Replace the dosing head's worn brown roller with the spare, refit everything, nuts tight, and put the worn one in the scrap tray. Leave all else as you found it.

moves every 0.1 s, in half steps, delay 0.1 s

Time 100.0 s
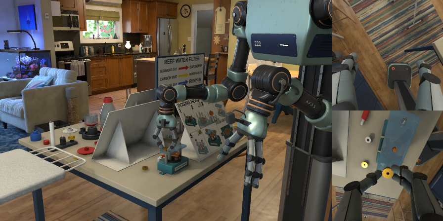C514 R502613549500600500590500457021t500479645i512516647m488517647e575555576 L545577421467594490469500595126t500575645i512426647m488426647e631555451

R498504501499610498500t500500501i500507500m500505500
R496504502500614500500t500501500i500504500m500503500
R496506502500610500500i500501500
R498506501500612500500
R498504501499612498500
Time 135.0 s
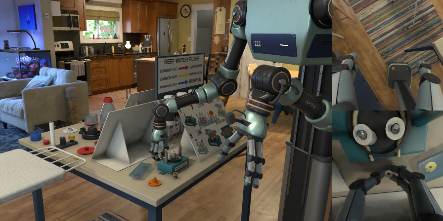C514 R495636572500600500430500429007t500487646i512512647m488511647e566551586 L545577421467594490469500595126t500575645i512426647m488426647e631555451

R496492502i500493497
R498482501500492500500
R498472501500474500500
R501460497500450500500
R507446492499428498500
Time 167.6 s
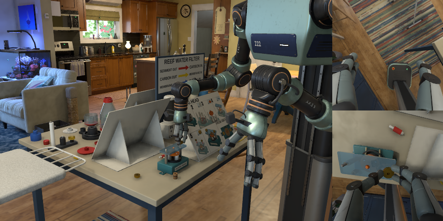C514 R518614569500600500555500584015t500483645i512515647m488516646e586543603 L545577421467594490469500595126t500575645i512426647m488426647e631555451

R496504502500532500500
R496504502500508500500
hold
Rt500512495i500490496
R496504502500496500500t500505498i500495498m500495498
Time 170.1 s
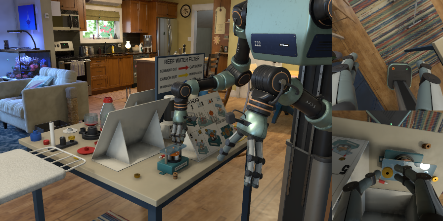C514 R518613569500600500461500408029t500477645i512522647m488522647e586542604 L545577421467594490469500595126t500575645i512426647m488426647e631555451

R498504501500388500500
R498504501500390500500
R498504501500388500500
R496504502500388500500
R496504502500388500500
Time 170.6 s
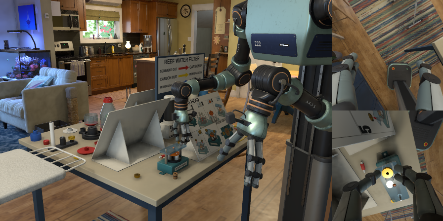C514 R518613569500600500562500421029t500477645i512522647m488522647e586542604 L545577421467594490469500595126t500575645i512426647m488426647e631555451

R496504502500390500500
R498504501500414500500
R498504501500460500500
hold
R496504502
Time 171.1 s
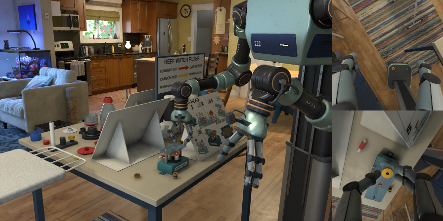C514 R518613569500600500598500480029t500477645i512522647m488522647e586542604 L545577421467594490469500595126t500575645i512426647m488426647e631555451

hold
Rt500505500i500495500m500495500
hold
Rt500505500i500495500m500495500
Rt500499500i500494500m500495500
Rt500499500i500495500m500495500
Ri500494500m500495500
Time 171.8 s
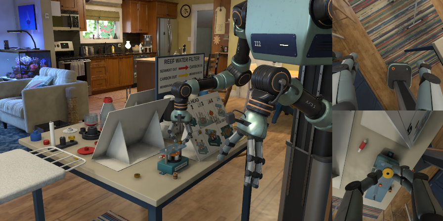C514 R518613569500600500598500479020t500480646i512516647m488516647e586542604 L545577421467594490469500595126t500575645i512426647m488426647e631555451

Rt500503499i500498499m500498499
Rt500509497i500494497m500495497
Rt500515495i500491496m500491496
Rt500516494i500489495m500489496
R498504501500524500500
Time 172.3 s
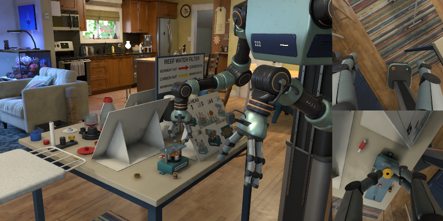C514 R518613569500600500598500479015t500482645i512514646m488514646e586542604 L545577421467594490469500595126t500575645i512426647m488426647e631555451

R498504501500570500500i500489496
R498502501500602500500m500488496
R498504501500612500500
R496504502500614500500
R496504502499612498500
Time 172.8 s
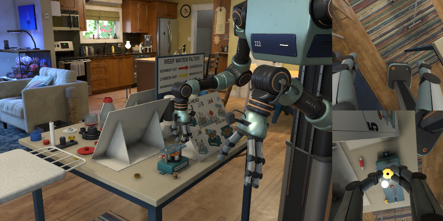C514 R518613569500600500556500417015t500482645i512513646m488514646e587542604 L545577421467594490469500595126t500575645i512426647m488426647e631555451

R496504502499612498500
R496504502500614500500
R496504502500614500500
R496504502500614500500
R496504502500612500500
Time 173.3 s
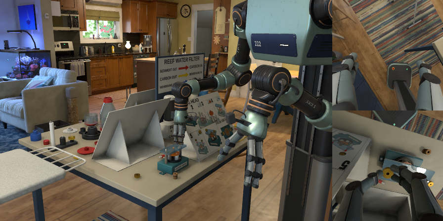C514 R518613569500600500454500411015t500482645i512514646m488514646e587542604 L545577421467594490469500595126t500575645i512426647m488426647e631555451

R496504502500612500500
R496504502500614500500
R497504504499614498500
R497504504499614498500
R497504504500612500500
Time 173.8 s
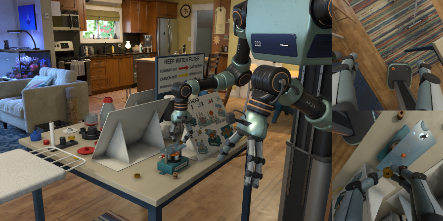C514 R518613569500600500400500497015t500482645i512514646m488514646e587542604 L545577421467594490469500595126t500575645i512426647m488426647e631555451

R497504504502614499500
R497504504500616500500
R497504504500614500500
R497504504500612500500
R499504503499614498500
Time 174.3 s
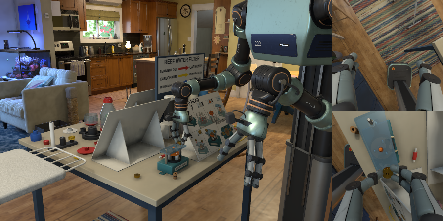C514 R518614569500600500458500591015t500482645i512513646m488514646e586542604 L545577421467594490469500595126t500575645i512426647m488426647e631555451

R499504503499616498500
R499504503500616500500
R499504503502612499500
R499504503500612500500
R498504501500594500500
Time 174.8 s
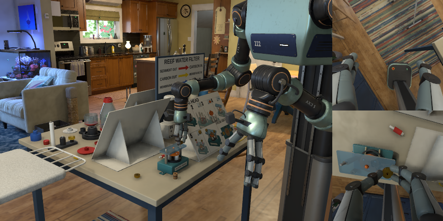C514 R518614569500600500551500586015t500482645i512513646m488514646e586542604 L545577421467594490469500595126t500575645i512426647m488426647e631555451

R498504501499552498500
R498504501499514498500
R498504501500502500500
hold
R498504501500498500500t500509497i500494498m500493498
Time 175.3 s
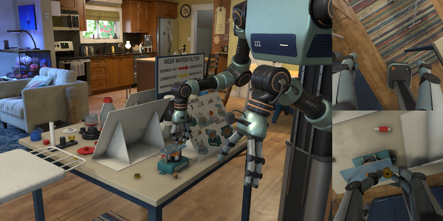C514 R518614569500600500577500564015t500482645i512513646m488514646e586542604 L545577421467594490469500595126t500575645i512426647m488426647e631555451

R498504501500494500500t500502500i500499500m500499500
R498504501500476500500t500499500i500501500m500501500
R498504501500436500500t500498500i500502500m500503500
R498504501500402500500t500497499i500503499m500504499
R496504502499390498500t500496500i500507500m500507500
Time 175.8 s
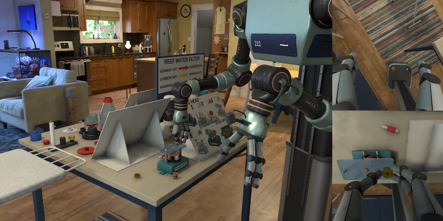C514 R518614569500600500550500586020t500479646i512515647m488516647e587542604 L545577421467594490469500595126t500575645i512426647m488426647e631555451

R496504502499390498500t500496500
R496504502500386500500t500499500
R496504502500388500500
R496504502500386500500
R496504502500386500500i500501500
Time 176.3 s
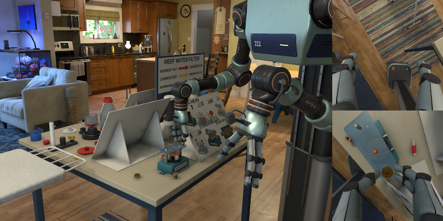C514 R518614569500600500451500587029t500476645i512522647m488522647e586542604 L545577421467594490469500595126t500575645i512426647m488426647e631555451

R498504501500386500500
R498504501499386498500
R496506502499388498500
R496504502500388500500
R496504500500388500500
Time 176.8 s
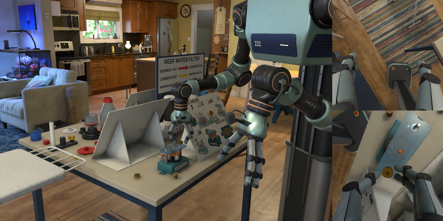C514 R518614569500600500401500488029t500476645i512523647m488522647e587542604 L545577421467594490469500595126t500575645i512426647m488426647e631555451

R498504501500388500500
R498504501499386498500
R496504502499386498500
R496504502500388500500
R496504502500388500500
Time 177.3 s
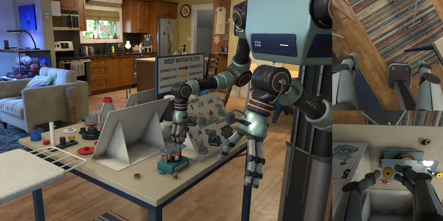C514 R518614569500600500452500412029t500476645i512523647m488522647e586543604 L545577421467594490469500595126t500575645i512426647m488426647e631555451

R498504501500386500500
R498504501500388500500
R496504502500390500500
R496504502500388500500
R496504502499388498500
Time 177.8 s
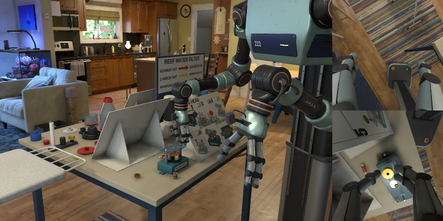C514 R518614569500600500562500421029t500476645i512523647m488522647e587542604 L545577421467594490469500595126t500575645i512426647m488426647e631555451

R498506501499386498500
R496506500500400500500
R498504501500438500500
R498502501500480500500
hold
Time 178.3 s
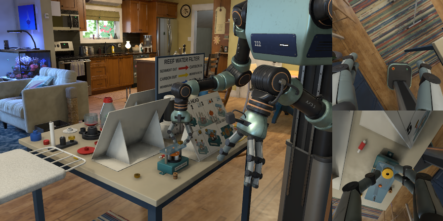C514 R518614569500600500598500480029t500476645i512523647m488522647e586543604 L545577421467594490469500595126t500575645i512426647m488426647e631555451

hold
Rt500505500i500495500m500495500
hold
Ri500495500m500495500
Rt500499500i500494500m500495500
Rt500499500i500495500m500495500
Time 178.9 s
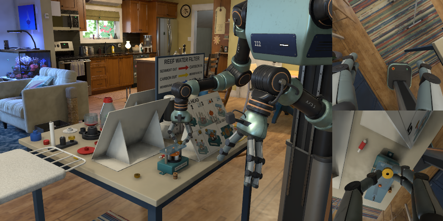C514 R518614569500600500598500480021t500480646i512518647m488517647e586542604 L545577421467594490469500595126t500575645i512426647m488426647e631555451

Ri500494500m500495500
Ri500494500m500499500
Rt500504499i500497499m500497499
Rt500511497i500494497m500493497
Rt500512496i500493496m500492497
R496504502500510500500m500492497
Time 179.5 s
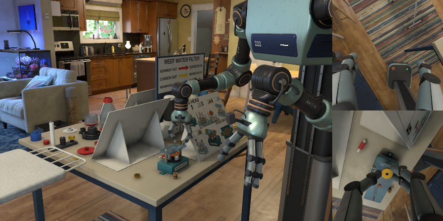C514 R518614569500600500598500480016t500480645i512513647m488514647e586542604 L545577421467594490469500595126t500575645i512426647m488426647e631555451

R496504502500552500500i500491497m500491497
R496504502500592500500i500492497
R496504502500608500500
R496504502500612500500t500511496i500491497m500489496
R496504502500612500500t500513495i500490496m500488495
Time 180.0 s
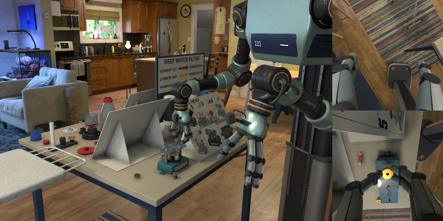C514 R518614569500600500563500422016t500481645i512513646m488514647e587542604 L545577421467594490469500595126t500575645i512426647m488426647e631555451

R496504502500614500500t500514495i500488496m500487495
R496504502500612500500
R496504502500612500500
R496504502500612500500
R495504503499614498500
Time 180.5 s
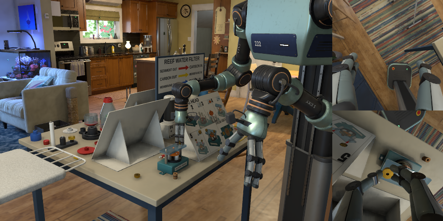C514 R518614569500600500472500404015t500481645i512513647m488514647e587543604 L545577421467594490469500595126t500575645i512426647m488426647e631555451

R496504504499614498500
R497504504500612500500
R497504504502614499500
R497504504502612499500
R497506504500612500500
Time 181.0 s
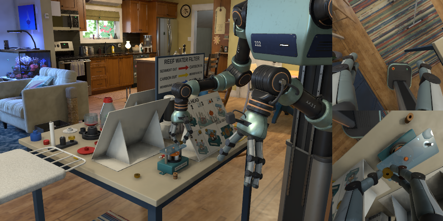C514 R518614569500600500402500479015t500481645i512513647m488514646e586543604 L545577421467594490469500595126t500575645i512426647m488426647e631555451

R497504504500612500500
R499504503500612500500
R499506503500614500500
R499504503500614500500
R499504503500614500500
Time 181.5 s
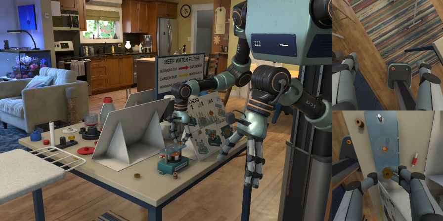C514 R518614569500600500434500575015t500481645i512512647m488513646e587543604 L545577421467594490469500595126t500575645i512426647m488426647e631555451

R499506503500616500500
R499504503499614498500
R498504501499612498500
R498506501500612500500
R498504501500608500500
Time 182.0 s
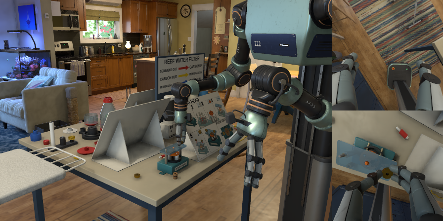C514 R518614569500600500534500594015t500481645i512512647m488513646e586543604 L545577421467594490469500595126t500575645i512426647m488426647e631555451

R498504501500570500500
hold
R498504501500504500500t500511496i500493497m500491497
Rt500510496m500492497
Rt500508497i500494498m500493498
